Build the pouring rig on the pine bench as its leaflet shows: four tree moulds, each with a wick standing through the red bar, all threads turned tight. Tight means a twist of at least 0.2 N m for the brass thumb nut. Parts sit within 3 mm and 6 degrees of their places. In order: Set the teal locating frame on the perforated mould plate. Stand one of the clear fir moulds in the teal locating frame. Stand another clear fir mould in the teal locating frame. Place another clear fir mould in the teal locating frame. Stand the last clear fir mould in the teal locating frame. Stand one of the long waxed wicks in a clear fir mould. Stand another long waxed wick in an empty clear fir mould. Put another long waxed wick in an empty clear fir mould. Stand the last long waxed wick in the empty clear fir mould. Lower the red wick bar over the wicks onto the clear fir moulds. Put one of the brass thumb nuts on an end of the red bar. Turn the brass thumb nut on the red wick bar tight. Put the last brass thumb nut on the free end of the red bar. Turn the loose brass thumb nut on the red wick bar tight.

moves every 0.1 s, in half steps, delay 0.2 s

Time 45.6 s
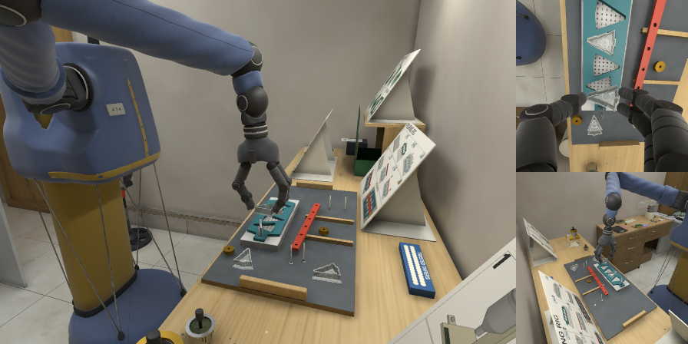C518 R501579425510599496594490468052t500462677i515537678m485537678e407464369

R497514503
hold
hold
hold
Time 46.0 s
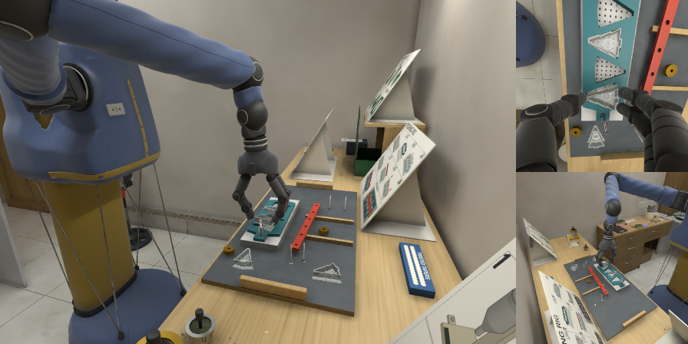C518 R501586426509600497594490468052t500462677i515537678m485537678e409468369

hold
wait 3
R500500503
R500504503498500501500
R500506503
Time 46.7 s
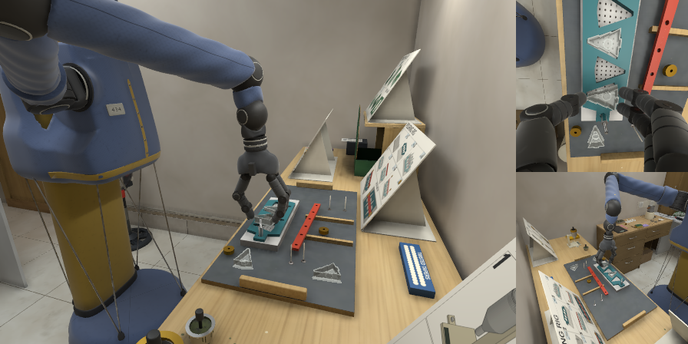C518 R501586426510599497594490468052t500462677i515537678m485537678e408468369

R500506503
R497504503e501500502
R496502501e503500503
R494500502
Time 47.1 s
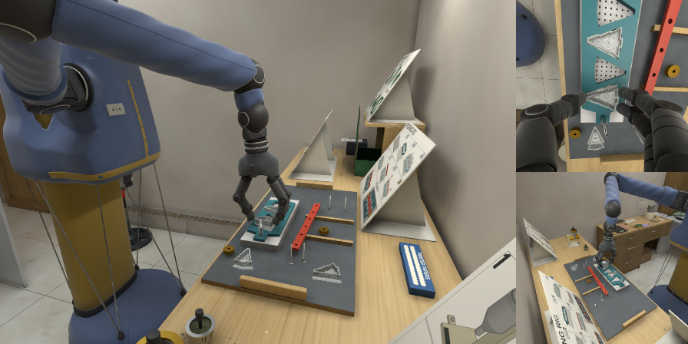C518 R501588427509600497594491468052t500462677i515537678m485537678e410469369

R495500504500502503500
R497500503
R500500503501500504500
R500500503504500507500
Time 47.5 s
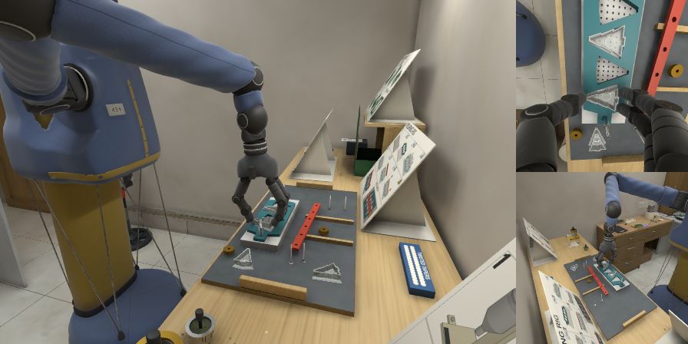C518 R500589427508600497594491467052t500462677i515537678m485537678e410469370

R501500502503500510500
R501502502502500509500
R501502502502500509500
R501500502
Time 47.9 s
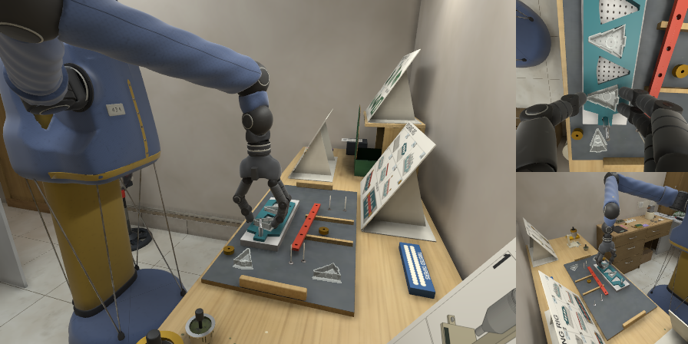C518 R500589427503600499594497467052t500463677i515537678m485538678e412469371

hold
hold
hold
Rt500504499i500497500m500496499
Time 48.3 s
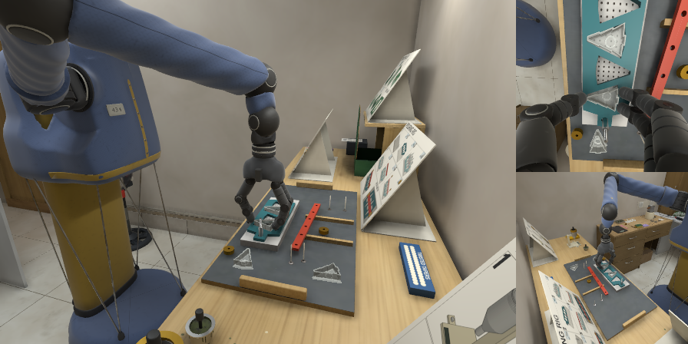C518 R501590426499600500594501467052t500463677i515537678m485538678e414470372

Rt500501500i500499500m500499500
Rt500499500i500502500m500502500
Rt500497500i500503500m500503500
Rt500496500i500504500m500504500
hold
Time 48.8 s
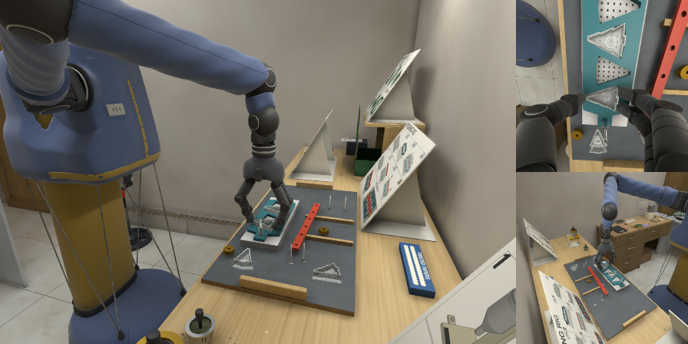C518 R501590427499600500594501467055t500461677i515538678m485538678e414470372

Rt500497500i500501500
Ri500501500
R498484501
R498464501
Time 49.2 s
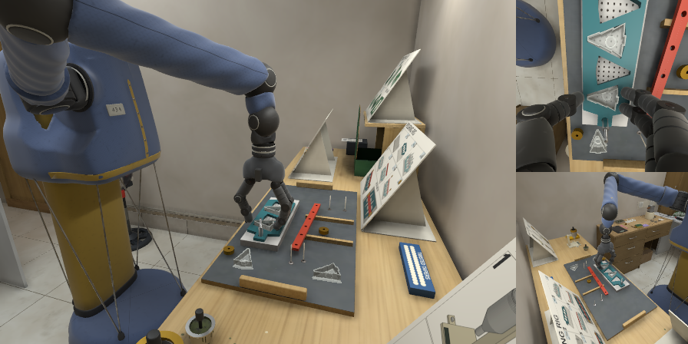C518 R501590427499600500594501467062t500457677i515541678m485542678e414469372

R505444493500496500500
R515432480500492500500e492466506
R531438459500488500500e498470510
R549460433500482500500e506484510
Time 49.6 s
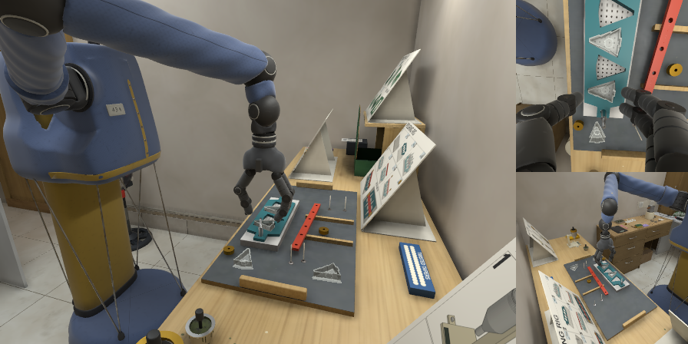C518 R502582425499600500595501469063t500456677i515542678m485542678e413467372

R558482417500478500500e513494513
R563490413500478500500
R563496413499476498500
R563498413497476497500
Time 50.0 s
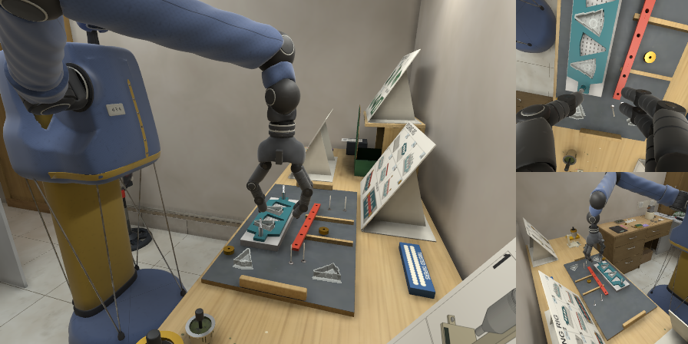C518 R512575409499600501598501483063t500456677i515542678m485542678e413461374

R560504416497476497500e537510526
R560510419499476498500e541514531
R552524431499480498500e542526528
R536544452497486497500e538540518
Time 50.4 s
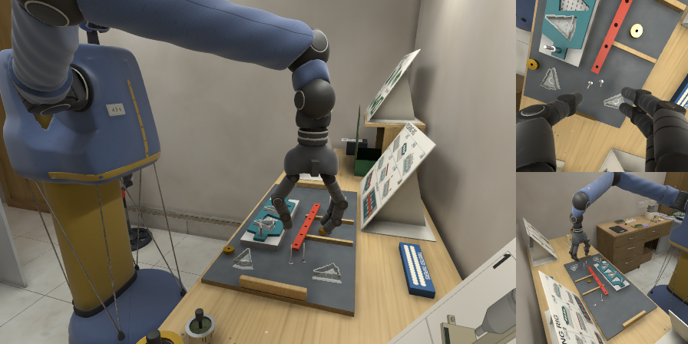C518 R526575390499600501600501501063t500456677i515542678m485542678e419462379

R518552472497492497500e525538508
R508546488e515532503
R500530500e511526501
Re508518501
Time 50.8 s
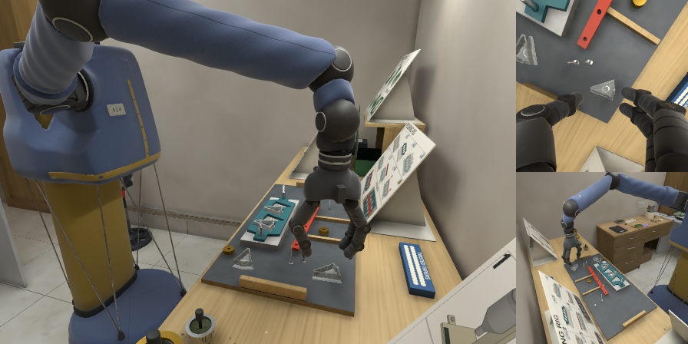C518 R533585380499600501599501510063t500456677i515542678m485542678e426468383

hold
hold
hold
hold
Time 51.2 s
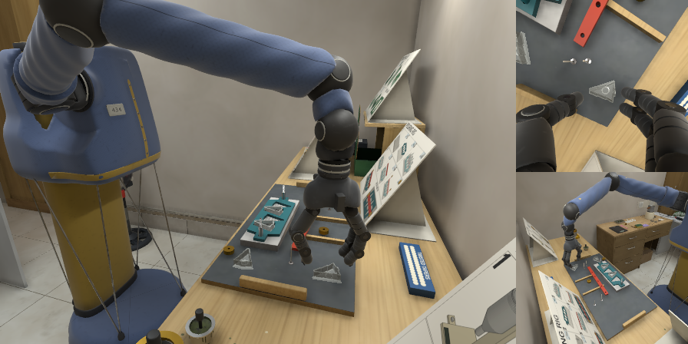C518 R533588380500600501599500510063t500456677i515542678m485542678e427470382

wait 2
R497514503
R497530503500498500500
R497534503
R498528504
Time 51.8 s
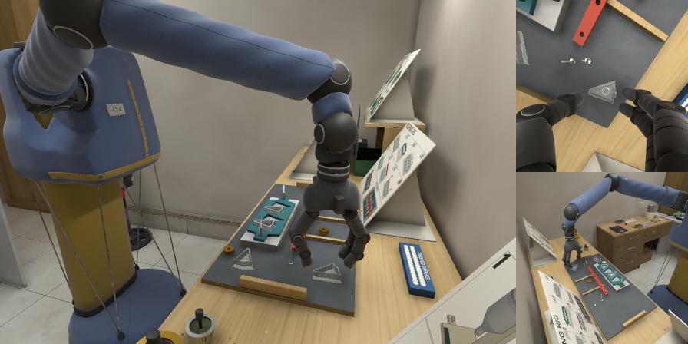C518 R533590380500600501599500510063t500456677i515542678m485542678e427471382

R498514504
hold
hold
Rt500504500i500496500m500496500
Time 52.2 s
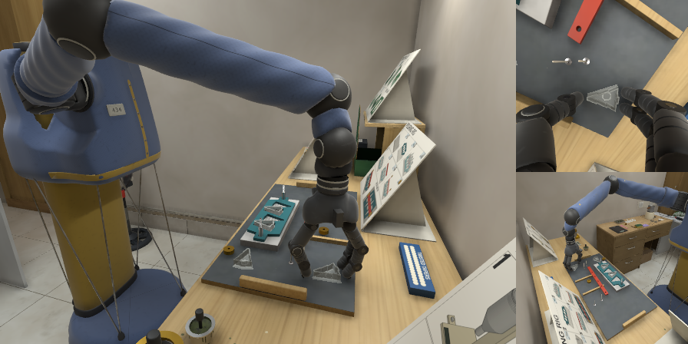C518 R533596380500600501599500511063t500456677i515542678m485542678e427475382

Rt500505500i500495500m500495500
Rt500505500m500495500
Rt500505500i500495500m500495500
R498496501t500501500i500499500m500499500
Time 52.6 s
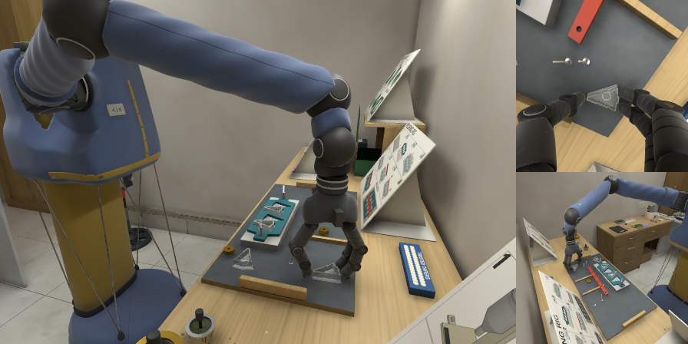C518 R533596380500600501599500511056t500460677i515539678m485539678e427475382

Rt500503499i500498499m500498499
Rt500507498i500496499m500496499
Rt500509498i500494499m500494499
R500492503
R498474504m500493499
R498454507500496500500i500494499
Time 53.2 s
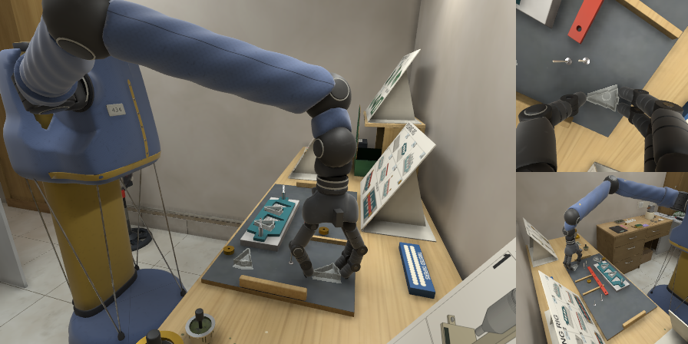C518 R533596380500600501599500511053t500462676i515538678m485538678e427475382

R494440521500480500500
R491438539500466500500e500456516
R488452551501454502500
R487470556501446504500
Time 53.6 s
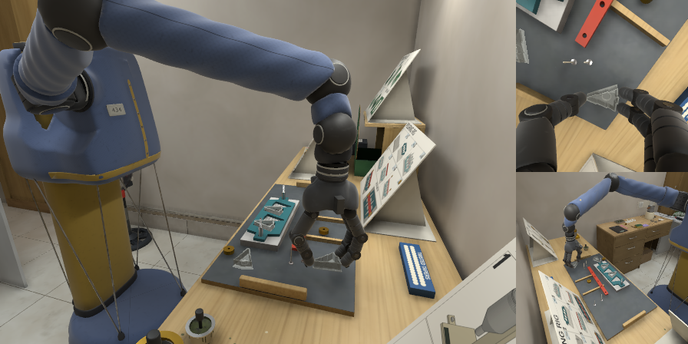C518 R532588382500600501598500517053t500462676i515537678m485537678e426470382

R487484556503444503500
R488488557501446502500
R486488558501446502500
R486488561503444503500e508500509
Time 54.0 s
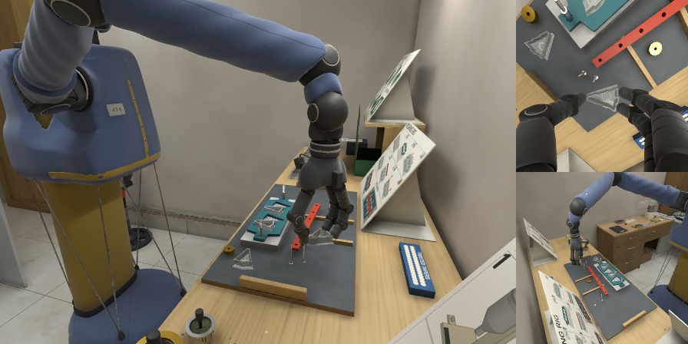C518 R530581393498600501585501553053t500462676i515537678m485537678e426461385

R486490558504444502500e511502509
R488492557504444502500
R486492558503446500500
R488492560503446500500
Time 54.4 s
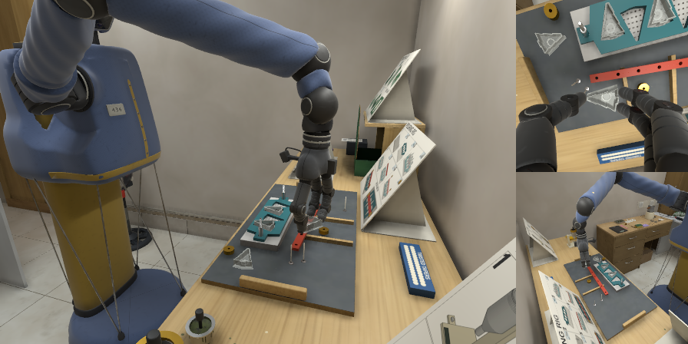C518 R527579405497600502555500584053t500462676i515537678m485537678e426458387

R486494558504444502500e516500516
R488496560504444502500e516510510
R486498558504446502500
R485500557504446502500
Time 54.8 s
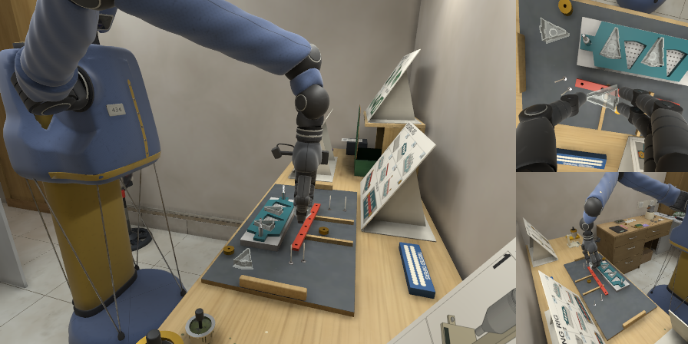C518 R525578418495600502515499599053t500462676i515537678m485537678e428455391

R486498558506444501500
R488498560506444501500
R486500558506446501500e517500520
R488502557506446501500e517516511
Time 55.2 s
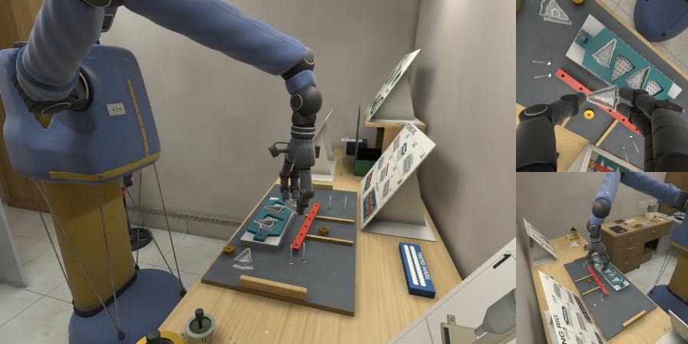C518 R522579430493600503473496596053t500462676i515537678m485537678e430453394

R488502557506446501500
R486502558506446501500
R486502561506446501500
R486504558506446501500
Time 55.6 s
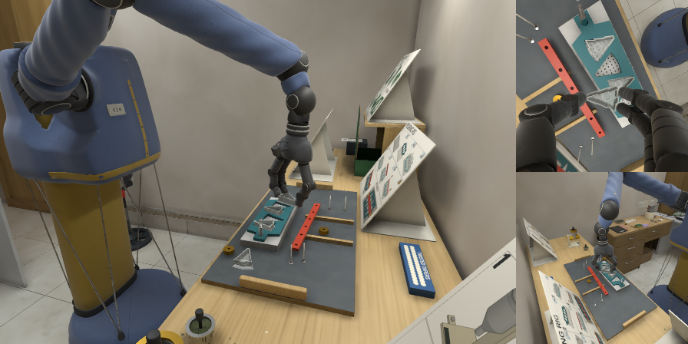C518 R520580443492600503436492577053t500462676i515537678m485537678e433453398

R488508554506448501500e518490531
R489514546504456499500
R492522530504474499500
R496526511503490500500
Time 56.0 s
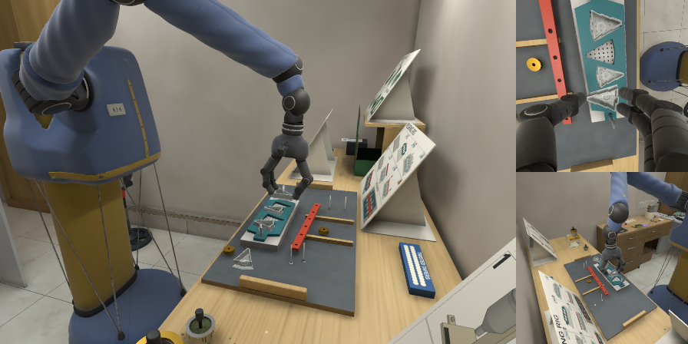C518 R517581455490599503411490544053t500462676i515537678m485537678e437450404

R498518501
R500504503
hold
hold
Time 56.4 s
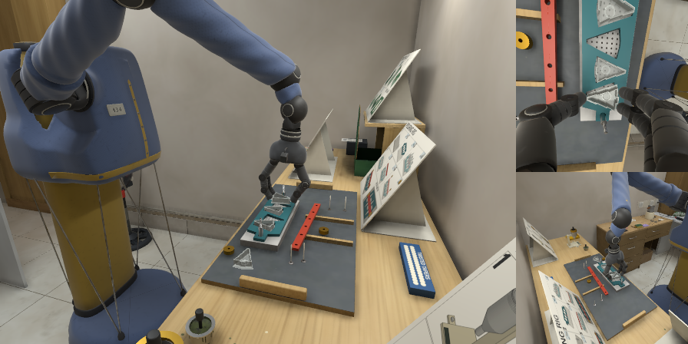C518 R517586459490599504406489532053t500462676i515537678m485537678e439452406

hold
hold
hold
hold
R498498501
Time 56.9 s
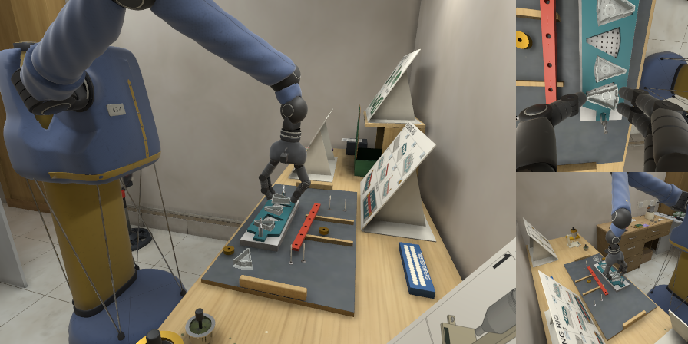C518 R517586459490599504406489533053t500462676i515537678m485537678e439452406

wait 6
R498500504496498498500
R498504504494498499500
R498506504
R500508503497500500500e509524495
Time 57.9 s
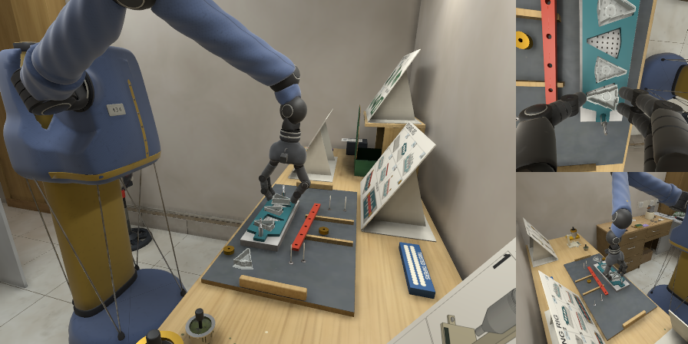C518 R517587459490600502406490532053t500462676i515537678m485537678e439452406

R498506501e508534488
R500504500e505526491
R503500500e505516496
R503498503499500498500
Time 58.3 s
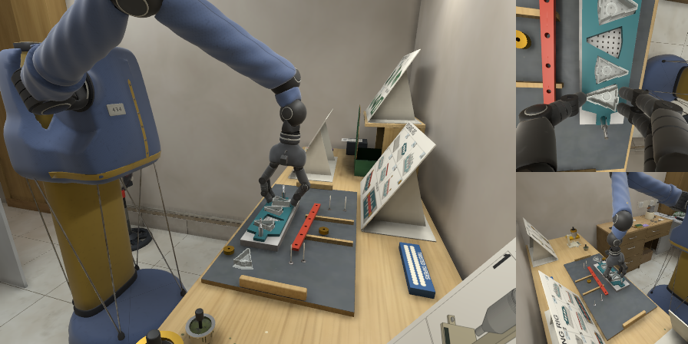C518 R517589459490600501406490532053t500462676i515537678m485537678e441455405

R500500503497500497500
R498500501499500496500
R497500503499500493500
R495500504497500490500
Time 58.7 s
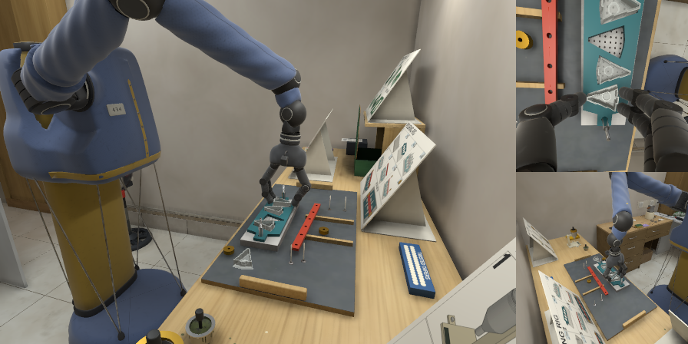C518 R517590459491600500406492532053t500462676i515537678m485537678e441456405

R495502504497500490500
R495500504498500491500
R495498504498500494500
hold
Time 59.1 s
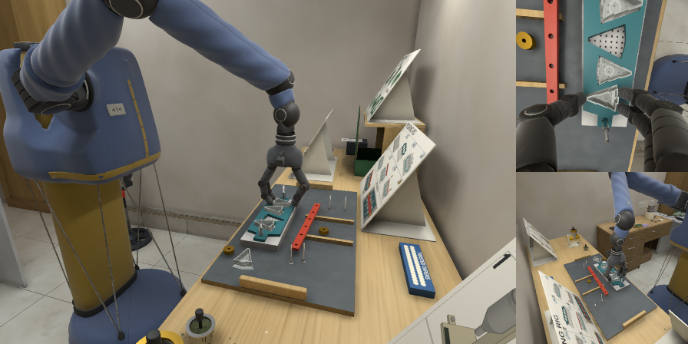C518 R517590459498600498405499532053t500462676i515537678m485537678e439456402

hold
hold
Rt500504500i500497500m500497500
Rt500501500i500499500m500499500
Rt500499500i500502500m500502500
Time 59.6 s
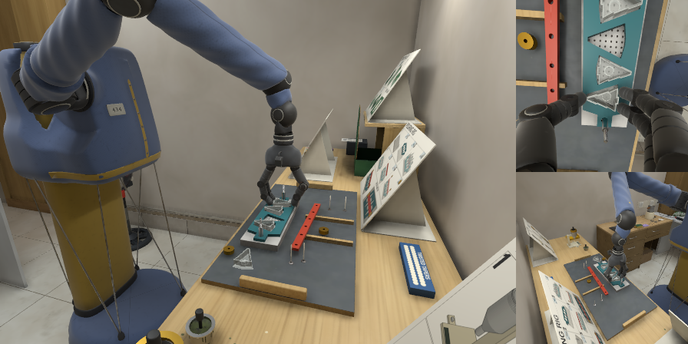C518 R517590459500600497405501532053t500462676i515537678m485537678e438456402

Rt500498500i500503500m500503500
hold
hold
R498486501
R498466501
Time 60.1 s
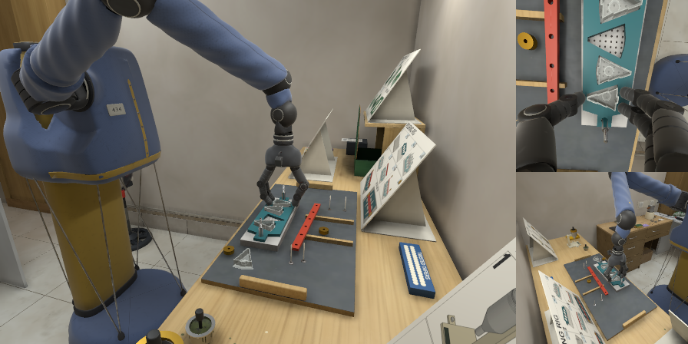C518 R517590459500600497405501532058t500460677i515540678m485540678e438456402

R496444498500496500500t500499500
R493428488500488500500e475458498
R485432466500472500500t500499500
R473450439501452502500
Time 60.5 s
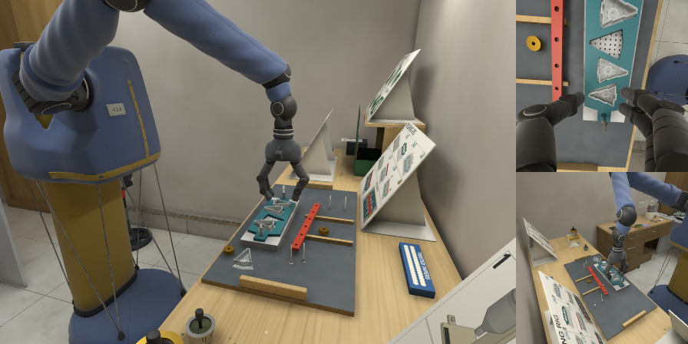C518 R516584458500600497405501531059t500459677i515540678m485540678e436452401

R464472420501438502500e448488450
R463486416501432502500e447506440
R464492413500430503500e448522434
R462494414500430503500e446526436
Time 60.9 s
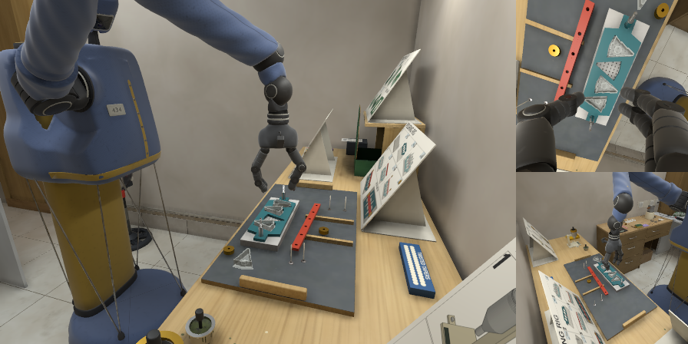C518 R511573446501600498400501498059t500459677i515540678m485540678e425444394

R461496416500430500500
R461498416500430500500e444516448
R463498416500430500500e445526447
R464502413500430500500
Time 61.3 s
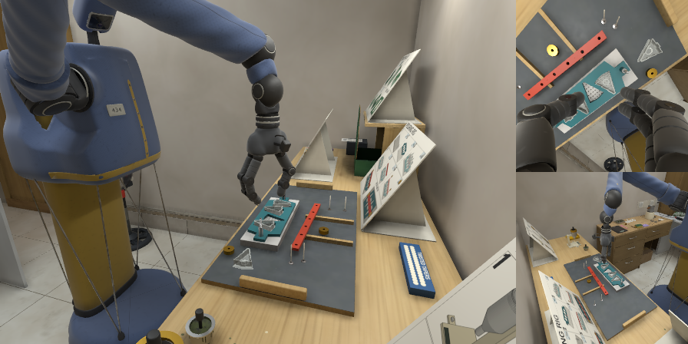C518 R503572426501600499415500447059t500459677i515540678m485540678e411447380

R463508416500432500500
R465518420498434501500e453534456
R469532435498446501500e467546460
R477550454498464501500
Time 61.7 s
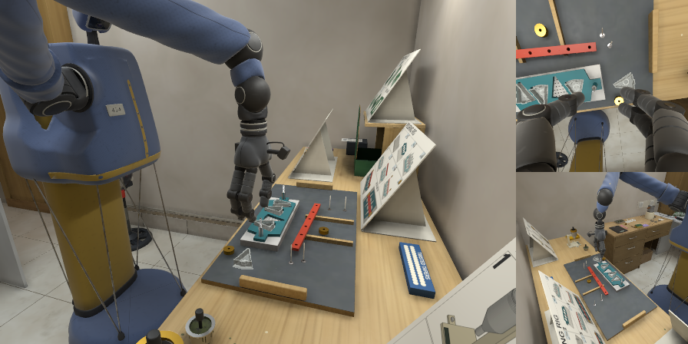C518 R495574407501600500453501412059t500459677i515540678m485540678e398450370

R489552478500478500500e499540483
R495546494500490500500e502552480
R496528498e502546483
R497510500e501526492
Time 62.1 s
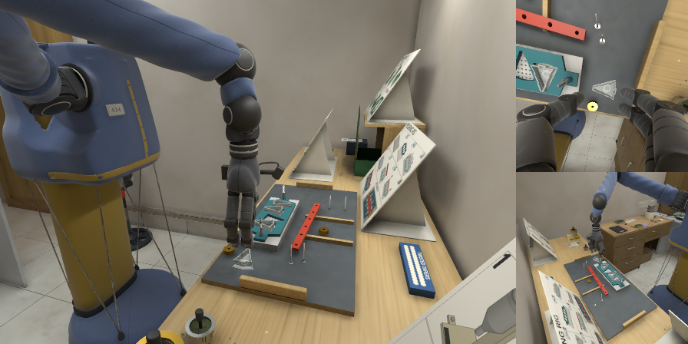C518 R490584396500600500482500402059t500458677i515540678m485540678e393458363

hold
hold
hold
R500498503
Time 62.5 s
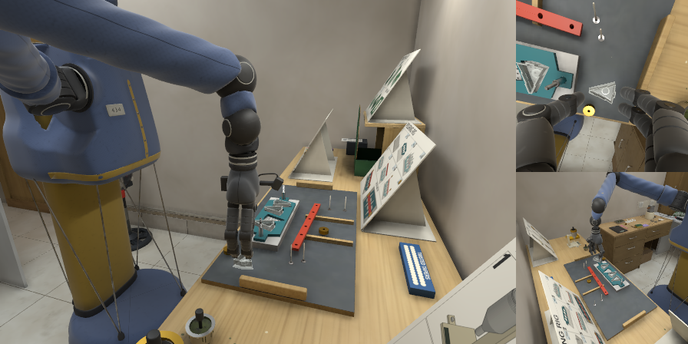C518 R489588395500600500483500401059t500458677i515540678m485540678e393464361

hold
hold
hold
hold
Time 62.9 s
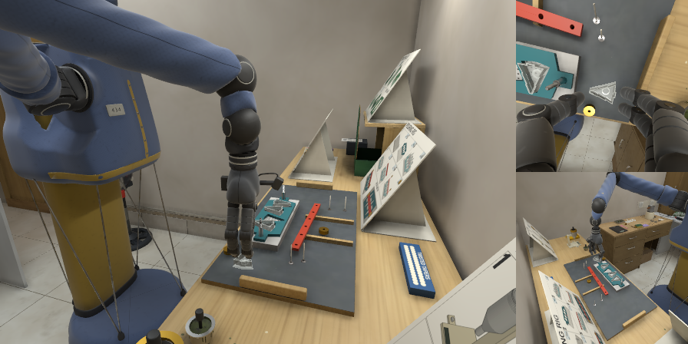C518 R490588395500600500483500401059t500458677i515540678m485540678e393464361

hold
R498496504
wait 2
R500496503
hold
R498500501
R497514503
R497528503
R498532501
R498528501
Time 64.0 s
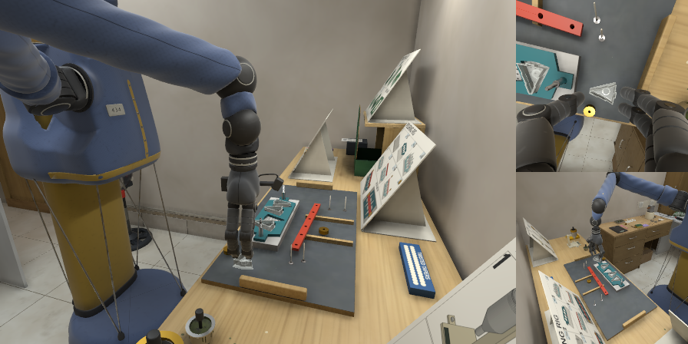C518 R489589396500600500483500401059t500458677i515540678m485540678e393465361

R497514503
hold
R500496503
hold
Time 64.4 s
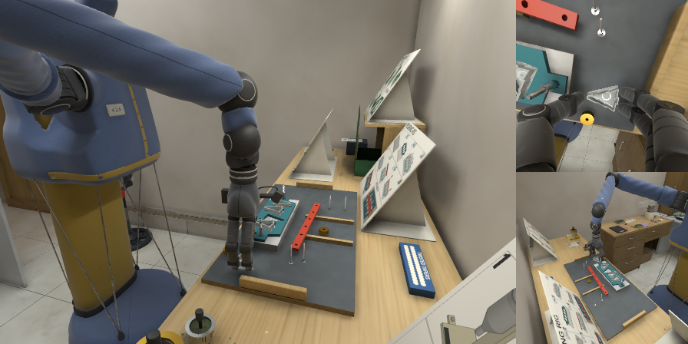C518 R489596396500600500483500401059t500458677i515540678m485540678e394468361

hold
hold
Rt500505500i500495500m500495500
hold
Rt500505500i500495500m500495500
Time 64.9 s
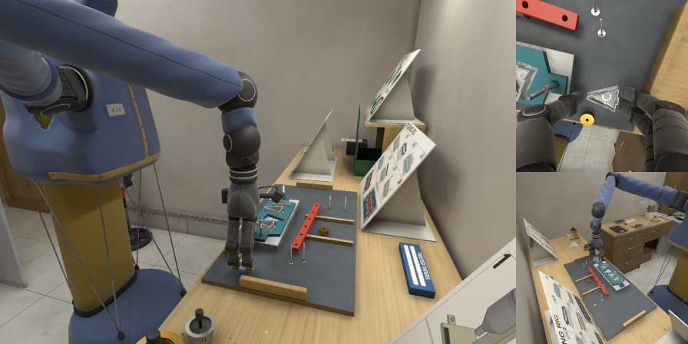C518 R489596396500600500483500401059t500459677i515540678m485540678e394468361

Rt500502500i500499500m500499500
Rt500505498i500497499m500497499
Rt500508498i500495499m500495499
R497484503t500509498i500494499m500494499
R497462503i500493499m500494499
R500444503
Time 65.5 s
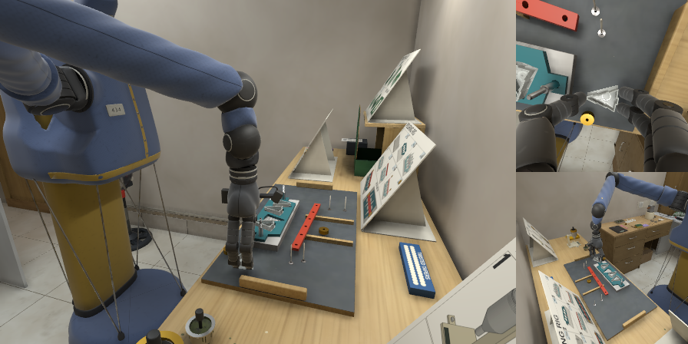C518 R489595396500600500483500401053t500462676i515538678m485537678e394468361

R500438503
R501434507498506501500e498468510
R506428516498516501500e504466515
R513438528500532503500e518476519
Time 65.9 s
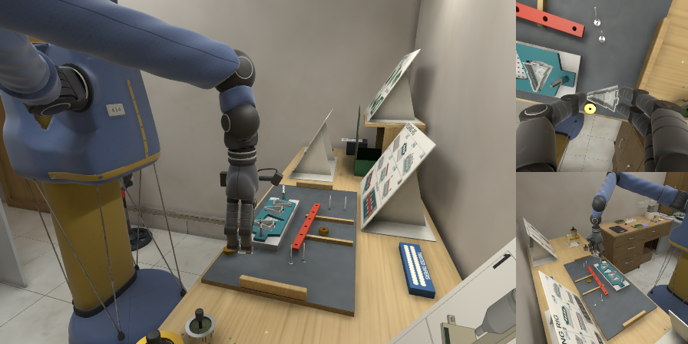C518 R489584396501600500483500402053t500462676i515538678m485537678e392464361

R517458543499548506500
R523476549499556506500
R523488549498558504500
R523494549498558504500e543490529
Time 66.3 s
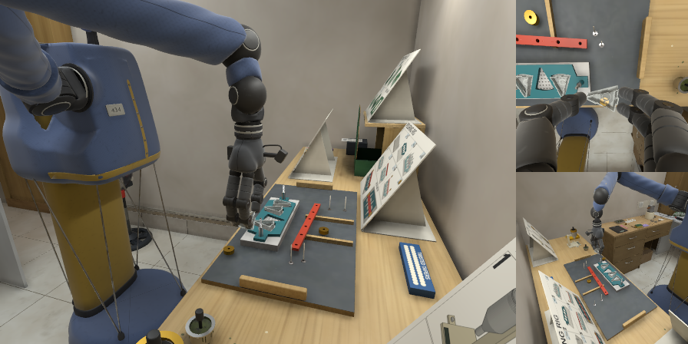C518 R493573403498600500456499410053t500462676i515538678m485537678e395457365

R521494550498558504500e544478537
R520492551498558504500e541490531
R521496550498558504500e541508523
R523500549498558504500e541510523
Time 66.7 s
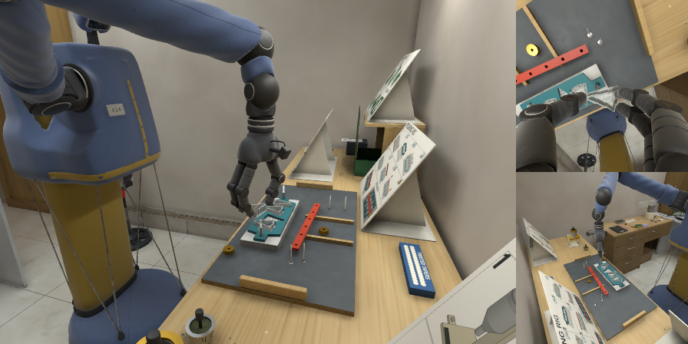C518 R498572413495600500421497439053t500462676i515538678m485537678e404455371

R523500549498558504500e541492533
R521500550498558504500e540490535
R522500552497558503500
R520510549495558504500
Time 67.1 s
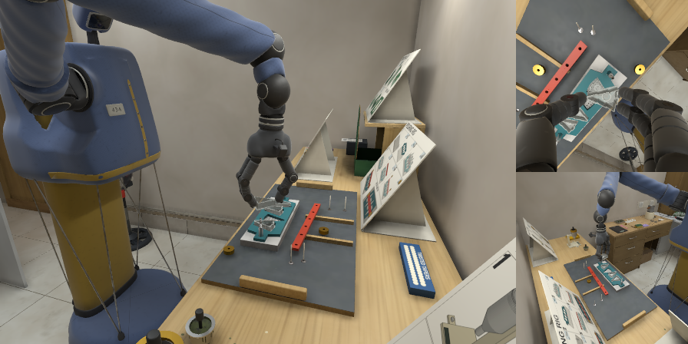C518 R503572423493600502403493479053t500462676i515538678m485537678e413454378

R520522546497556505500e543528524
R516534538498546504500e539514528
R512544529498530501500e529512522
R503544516500516500500e521522509
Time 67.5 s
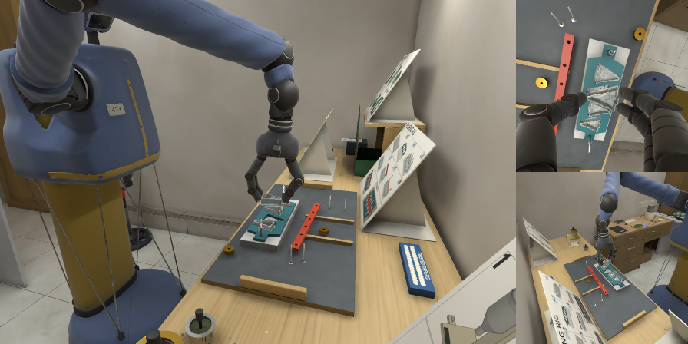C518 R508576433490599503403490522053t500462676i515538678m485537678e422457384

R499536508500506500500
R498524501
hold
hold
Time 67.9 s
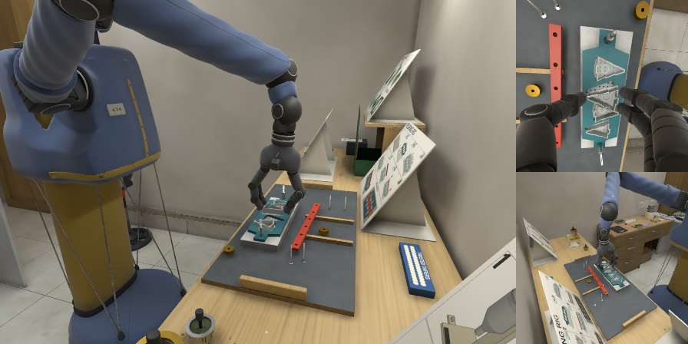C518 R509585436489599503406489532053t500462676i515538678m485537678e426459387

hold
hold
R500498503500502500500
hold
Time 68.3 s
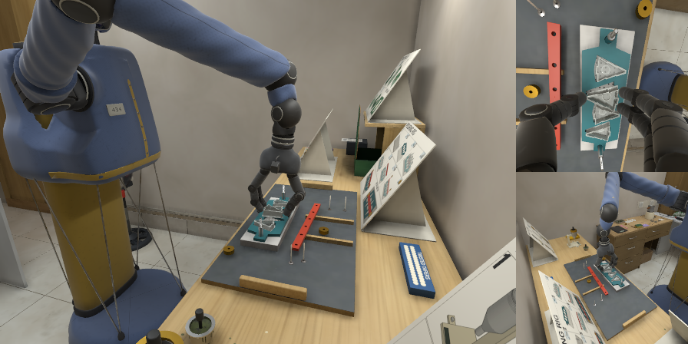C518 R509586436490599503406489532053t500462676i515538678m485537678e427460386

hold
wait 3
R497500503497494497500
R496502501496488495500
R496504501497490497500
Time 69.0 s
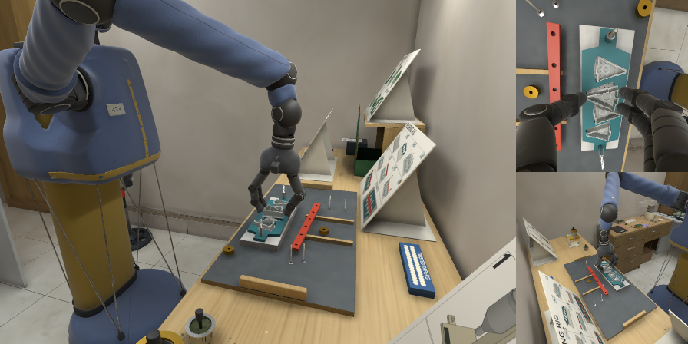C518 R509586436490599504406489533053t500462676i515538678m485537678e427461386

R498506501
R501506502
R503504503
R503500503
